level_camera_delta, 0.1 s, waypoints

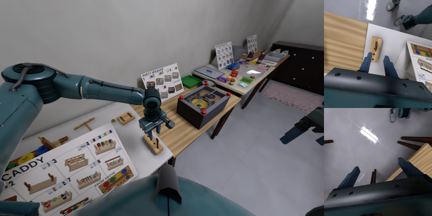R 474 323 193, 0 100 0, -100 0 4, 110. L -37 438 299, 0 100 0, -77 0 -63, 34. Base. Camera 605, 0 67 74, 100 0 0

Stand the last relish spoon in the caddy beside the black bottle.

R500500500 L514508495500500499500 B500500500
